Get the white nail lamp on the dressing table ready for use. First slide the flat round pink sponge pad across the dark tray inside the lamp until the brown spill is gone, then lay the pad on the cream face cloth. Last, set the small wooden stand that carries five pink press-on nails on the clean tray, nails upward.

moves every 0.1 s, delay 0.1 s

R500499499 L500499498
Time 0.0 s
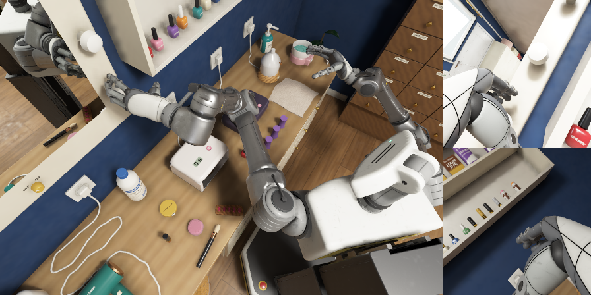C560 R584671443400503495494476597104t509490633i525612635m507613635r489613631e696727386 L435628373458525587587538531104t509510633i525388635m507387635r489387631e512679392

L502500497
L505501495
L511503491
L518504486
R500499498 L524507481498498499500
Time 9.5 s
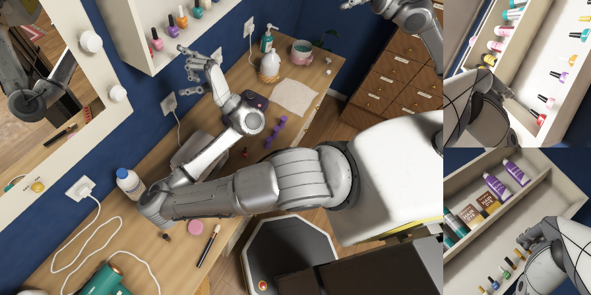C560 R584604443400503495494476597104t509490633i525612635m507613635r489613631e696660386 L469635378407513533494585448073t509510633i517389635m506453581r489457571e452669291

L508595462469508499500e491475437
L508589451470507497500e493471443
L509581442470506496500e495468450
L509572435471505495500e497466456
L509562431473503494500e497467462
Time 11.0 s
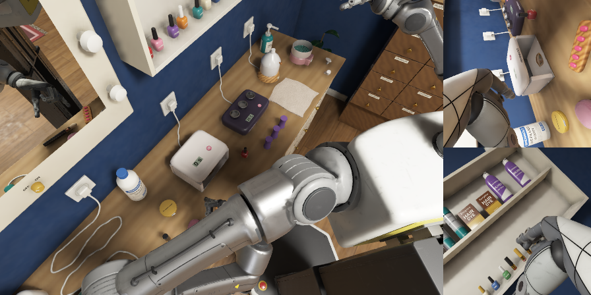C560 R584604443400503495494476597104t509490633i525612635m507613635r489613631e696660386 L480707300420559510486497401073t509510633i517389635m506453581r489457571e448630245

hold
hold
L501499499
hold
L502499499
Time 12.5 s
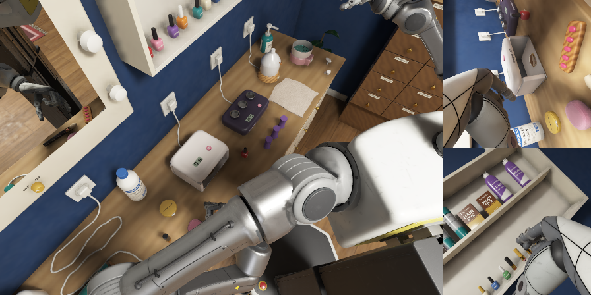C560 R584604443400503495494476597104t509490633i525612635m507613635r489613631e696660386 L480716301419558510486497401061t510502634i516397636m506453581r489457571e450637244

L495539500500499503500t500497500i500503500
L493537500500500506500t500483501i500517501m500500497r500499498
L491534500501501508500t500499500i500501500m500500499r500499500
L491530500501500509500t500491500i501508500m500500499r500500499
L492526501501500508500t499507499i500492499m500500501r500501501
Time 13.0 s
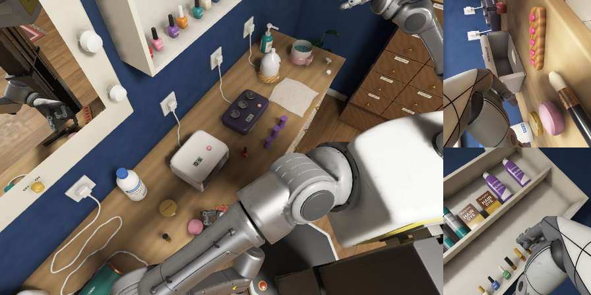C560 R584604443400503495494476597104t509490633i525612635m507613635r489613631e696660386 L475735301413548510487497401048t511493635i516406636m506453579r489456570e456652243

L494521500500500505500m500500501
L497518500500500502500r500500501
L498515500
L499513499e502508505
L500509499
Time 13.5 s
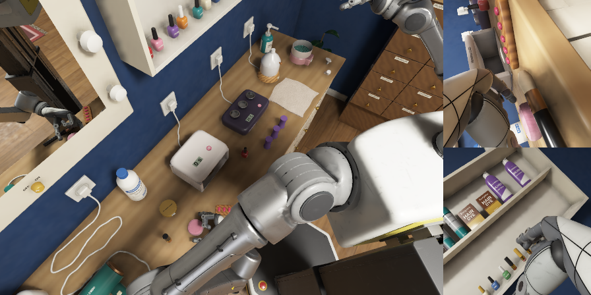C560 R584604443400503495494476597104t509490633i525612635m507613635r489613631e696660386 L473744301411543510487497401056t511498634i516400636m506453580r489457571e460659244

L500505499
L500502499
hold
hold
hold
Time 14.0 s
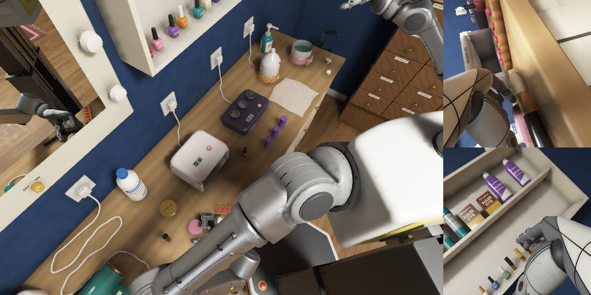C560 R584604443400503495494476597104t509490633i525612635m507613635r489613631e696660386 L473746301411544510487497401056t511498634i516400636m506453580r489457571e460660245

L501500499t500498500i500503500
L502501499t501494500i500506500
L502502499t501491500i500509500
Lt502490500i500510500
Lt502490500i500510500
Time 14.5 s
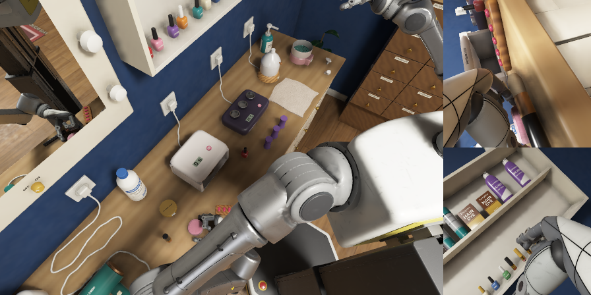C560 R584604443400503495494476597104t509490633i525612635m507613635r489613631e696660386 L473746301411544510487497401042t512490634i516410636m506453580r489457571e460660245

Lt502490500i500510500
Lt502491500i500511500
Lt501492500i500505500
Lt500497500
Lt500496499i501509498m500500499r500500499
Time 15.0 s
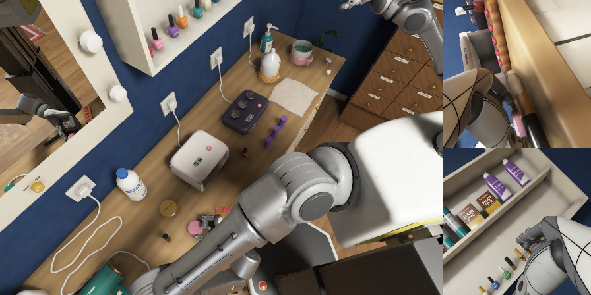C560 R584604443400503495494476597104t509490633i525612635m507613635r489613631e696660386 L473746301411544510487497401028t514480634i516418636m506453580r489457571e460660245

Lt501489498i502517497m500500497r500500497
Lt501484497i502520496m500500496r500500497
Lt501484497i502517496m500500497r500500497
L501500499t501485497i501515496m500500497r500500497
Lt500491498i500509498m500500497r500500497
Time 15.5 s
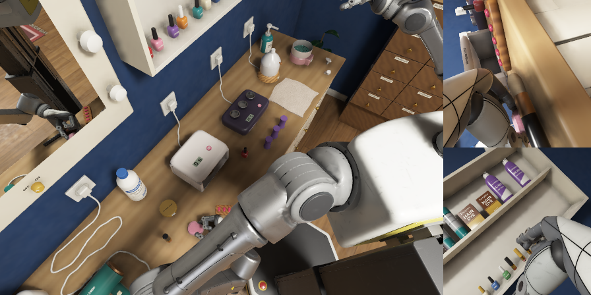C560 R584604443400503495494476597104t509490633i525612635m507613635r489613631e696660386 L473746301411544510487497401013t515472633i518433634m507453575r489456567e460660245

Lt500495499i500505499m500500497r500500497
L500497499t499497500i500503500m500500497r500499497
L500493500t499498500i500502500m500500497
L501488502500501500500t500498500i500502500m500499499r500498499
L504484505500502500500m500499502r500499501
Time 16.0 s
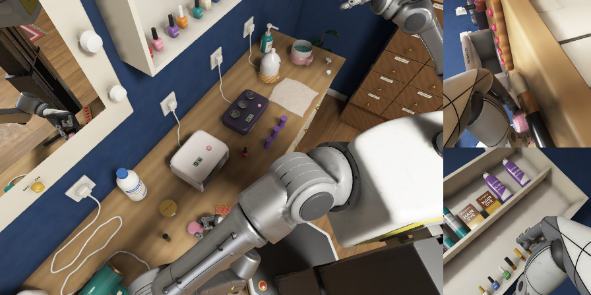C560 R584604443400503495494476597104t509490633i525612635m507613635r489613631e696660386 L473744302411544511486496401017t514475634i516430635m507453570r489455563e459659245

L509483512500504500500t500497500i500503500m500500503r500500502
L513485522499507500500m500500504r500501503
L519490532499510500500t500497500i500504500m500500504r500501503
L522494539499513499500r500501503
L524496542499514499500t501496499i501505499m500500503e494511523
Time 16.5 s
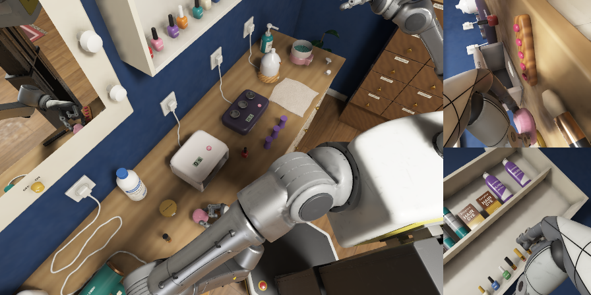C560 R584604443400503495494476597104t509490633i525612635m507613635r489613631e696660386 L481738315413545522473495404021t514477635i516428636m507453576r489456567e457659249

L525497544499514499500t501495499r500500502e494512525
L525497544499514499500e495512525
L525496543499514498500m500500501e496510525
L523497539499513498500e496508524
L519498534499512499500
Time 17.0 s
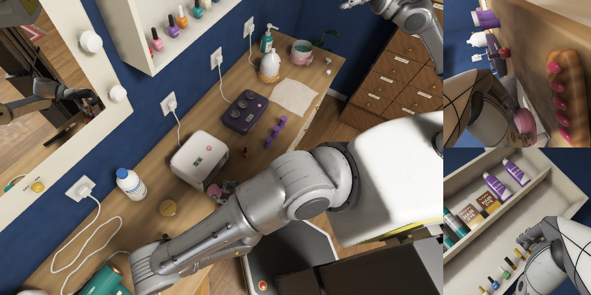C560 R584604444400503495494476597104t509490633i525612635m507613635r489613631e696660386 L494736339422547541451493413020t514477634i516429636m507453578r489456569e455665262

L514498524499509499500r500500501
L508498514499505499500m500500501
L504498506
hold
hold
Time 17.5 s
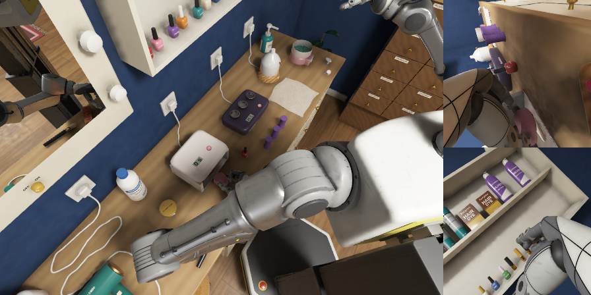C560 R584604443400503495494476597104t509490633i525612635m507613635r489613631e696660386 L498736347426548547443493418020t514476634i516429636m507453579r489456570e455667266

L500500499
hold
hold
hold
L500500500
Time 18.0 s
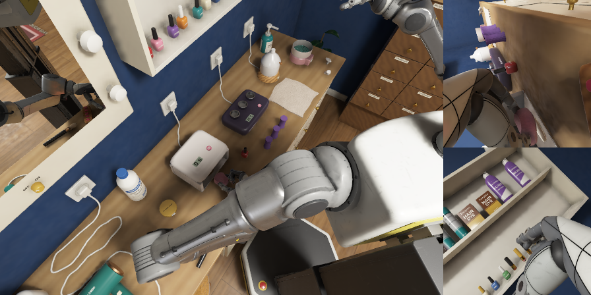C560 R584604443400503495494476597104t509490633i525612635m507613635r489613631e696660386 L498736347426548547443493418020t514476634i516429636m507453579r489456570e455667266

hold
hold
hold
L498501502500502500500
L495504506500503500500
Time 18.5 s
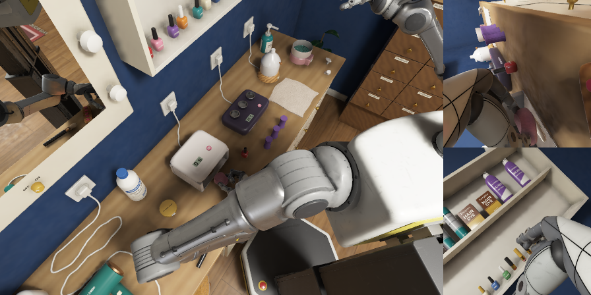C560 R584604443400503495494476597104t509490633i525612635m507613635r489613631e696660386 L498737347426548548443493418020t514476634i516429636m507453579r489456570e454666267

L490507512500505500500
L487509516500507500500
L485509516500506500500
L486509514500504499500
L486508512500502499500
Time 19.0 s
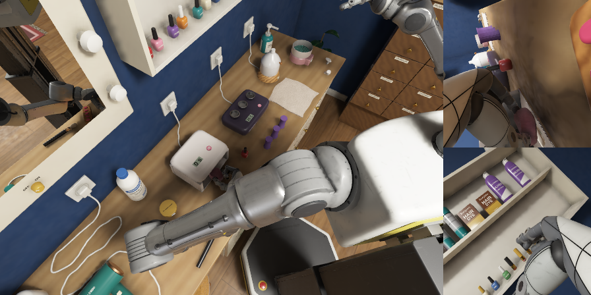C560 R584604444400503495494476597104t509490633i525612635m507613635r489613631e696660386 L491741355431548554436493424020t514476634i516429636m507453579r489456570e450663272

L486507510e495496511
L487506509
L489505510
L494503512
L498502513
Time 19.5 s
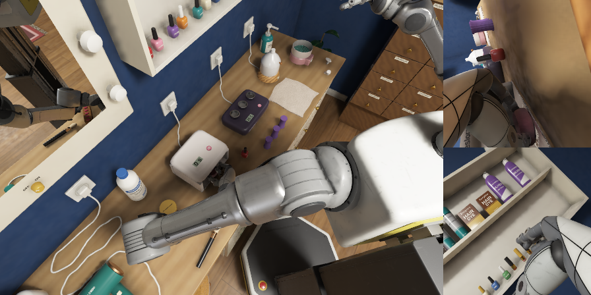C560 R584604443400503495494476597104t509490633i525612635m507613635r489613631e696660386 L485745361432548554435493424020t514477634i516429636m507453579r489456570e449662276

L497501512
L492500508
L489500498
L488500490
L491499485
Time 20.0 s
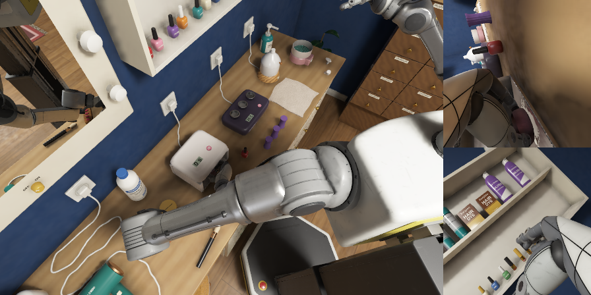C560 R584604444400503495494476597104t509490633i525612635m507613635r489613631e696660386 L481745363432549554435493424020t514477634i516428636m507453579r489456570e448660277

L496499484
L504499489
L511499496
L514500505
L513500511e504511510
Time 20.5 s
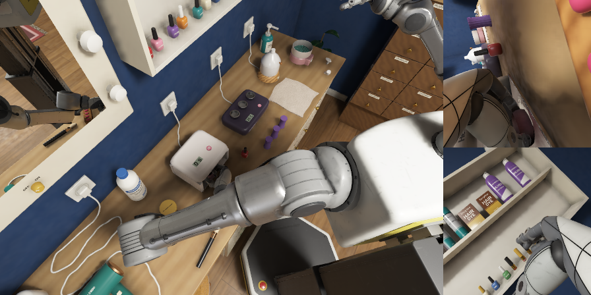C560 R584604443400503495494476597104t509490633i525612635m507613635r489613631e696660386 L483745359432549554435493424020t514477634i516428636m507453579r489456570e448661275

L506499515
L500499513
L493499506
L489500497
L488500489
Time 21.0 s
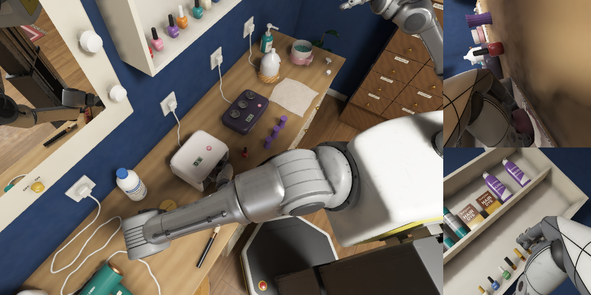C560 R584604444400503495494476597104t509490633i525612635m507613635r489613631e696660386 L482745364432549554435493424020t514477634i516428636m507453579r489456570e448661278

L491499485
L498499485
L505499488
L511499495
L515498501
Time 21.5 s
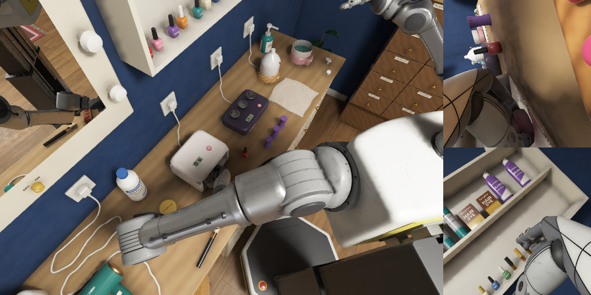C560 R584604443400503495494476597104t509490633i525612635m507613635r489613631e696660386 L482745358432549554435493424020t514477634i516428636m507453579r489456570e448659275

L518494499
L520490493
L521485487
L522482484e502501494
L523476481e501498492
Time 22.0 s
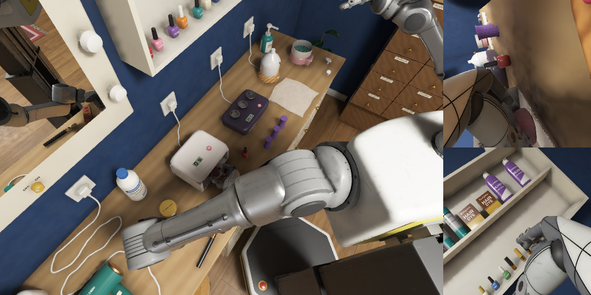C560 R584604443400503495494476597104t509490633i525612635m507613635r489613631e696660386 L492739354432549554435493424020t514477634i516428636m507453579r489456570e450662272

L523470479500500500500e500495489
L520466476499500498500
L515465477498500497500
L510471482498500497500
L506480488498500498500
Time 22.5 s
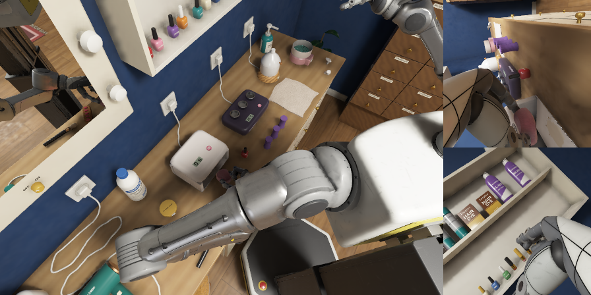C560 R584604443400503495494476597104t509490633i525612635m507613635r489613631e696660386 L501724344434553553435493425020t514477634i516428636m507453579r489456570e448655265

L503490494
L501496497
hold
hold
L499507502501499501500
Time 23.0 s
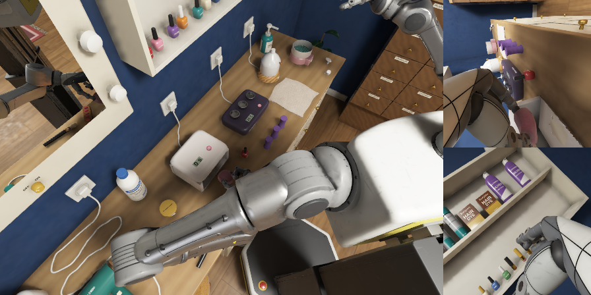C560 R584604443400503495494476597104t509490633i525612635m507613635r489613631e696660386 L502721342434554552434493425020t514477634i516428636m507453579r489456570e448654264

L497515505502500502500
L494525510503500503500e505515509
L492532515503500503500
L492531519502500503500
L493524521
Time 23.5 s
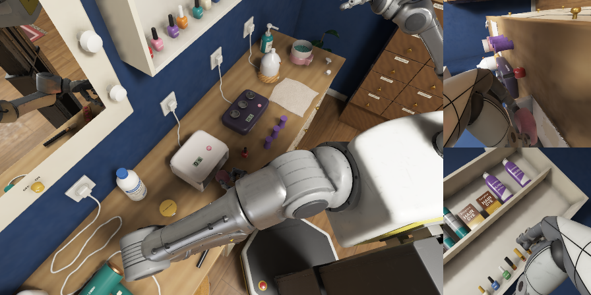C560 R584604444400503495494476597104t509490633i525612635m507613635r489613631e696660386 L498734349431548554435493424020t514477634i516428636m507453579r489456570e451662268

L495516523
L496512523
L495510521
L492509518
L489509513e497500513
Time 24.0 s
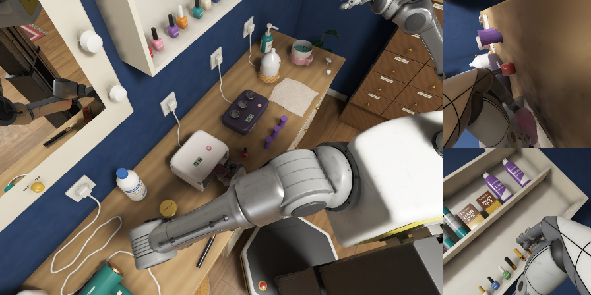C560 R584604444400503495494476597104t509490633i525612635m507613635r489613631e696660386 L495741360431548554435493424020t514477634i516428636m507453579r489456570e452667275

L488508510
L488507510
L490505511
L490503512
L490501511
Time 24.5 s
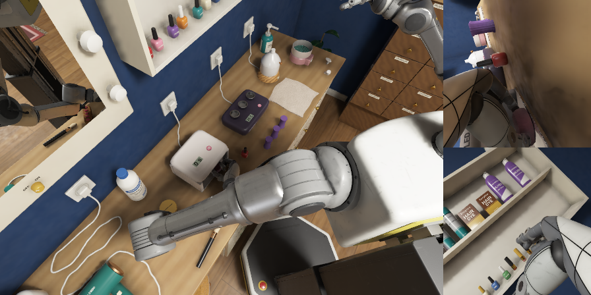C560 R584604443400503495494476597104t509490633i525612635m507613635r489613631e696660386 L489745366431548554435493424020t514477634i516428636m507453579r489456570e451666279

L488500506
L488500500
L493500493
L502499488
L510498489
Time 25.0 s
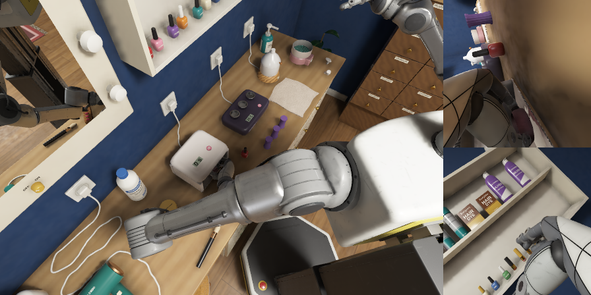C560 R584604443400503495494476597104t509490633i525612635m507613635r489613631e696660386 L485745366431549554435493424020t514477634i516428636m507453579r489456570e449664278

L516497492
L519494492
L519489490e503504498
L518484484
L516480478
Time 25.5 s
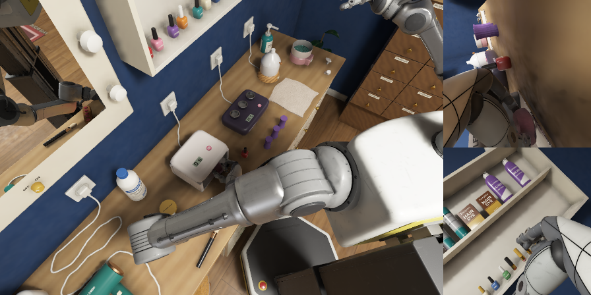C560 R584604444400503495494476597104t509490633i525612635m507613635r489613631e696660386 L494741361432549554435493424020t514477634i516428636m507453579r489456570e451666276

L514476471
L512472468500500500500
L511468468499500498500
L510466472498500497500e492478487
L509472480498500497500e493482493
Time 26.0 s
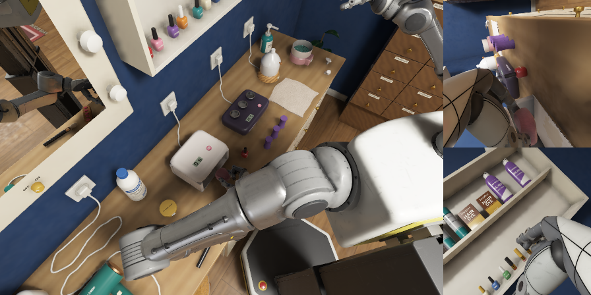C560 R584604443400503495494476597104t509490633i525612635m507613635r489613631e696660386 L500726345433552553435493425020t514477634i516428636m507453579r489456570e449657266

L506480487498500498500
L503490493
L501496497
hold
hold
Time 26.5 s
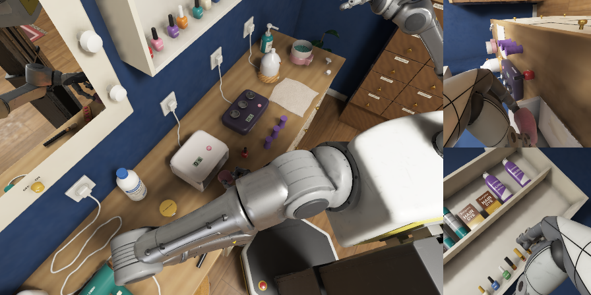C560 R584604443400503495494476597104t509490633i525612635m507613635r489613631e696660386 L502721342434554552435493425020t514477634i516428636m507453579r489456570e448654265

L503497504
L508494509
L515490518500501500500
L521486527501502500500
L527486536501503500500
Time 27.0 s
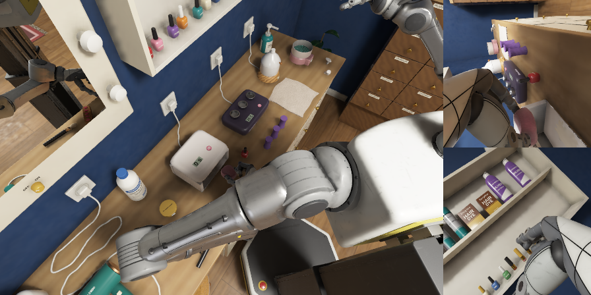C560 R584604443400503495494476597104t509490633i525612635m507613635r489613631e696660386 L507718350435554553434493425020t514477634i516428636m507453579r489456570e450660268

L531488541e517539534
L533493544500503500500e521541541
L535497545500503499500e524539544
L535499545501503499500e526536545
L534500545501503499500e527531546
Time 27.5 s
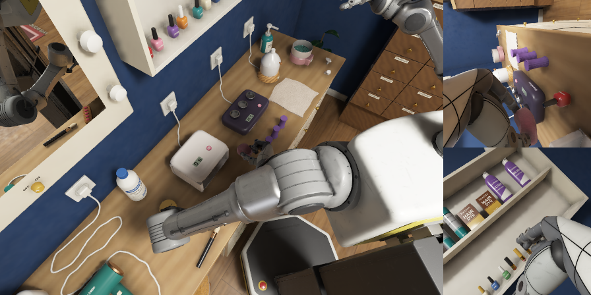C560 R584604444400503495494476597104t509490633i525612635m507613635r489613631e696660386 L524715373437554556430494428020t514477634i516428636m507453579r489456570e461681289

L534500545500503500500e528526547
L534500545500503500500e528520547
L535500545501503499500e528515546
L534500545501503499500e528512545
L534500545500503499500e528509544
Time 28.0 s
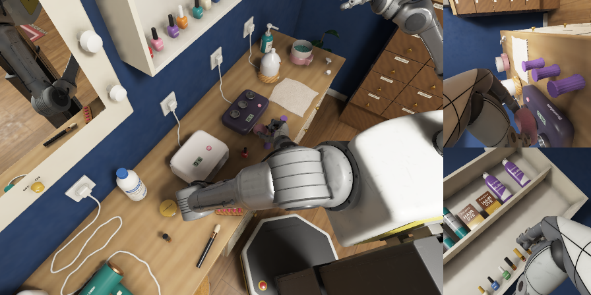C560 R584604444400503495494476597104t509490633i525612635m507613635r489613631e696660386 L542715398440553560427494432020t514477634i516428636m507453579r489456570e477692313

L533501545500504499500e528506543
L533500544501504499500e528502542
L533500544501503499500e529499541
L533500545500503499500
L533501545500503499500
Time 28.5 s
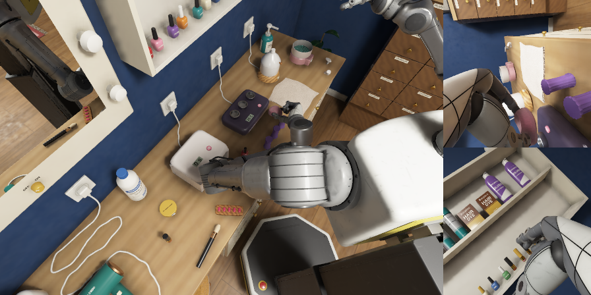C560 R584604444400503495494476597104t509490633i525612635m507613635r489613631e696660386 L560716422443553563424495435020t514477634i516428636m507453579r489456570e493693335

L533501545501504499500
L533501545501504499500
L532501545501503499500
L531502543501503499500e532487532
L527509538501503499500e529487527
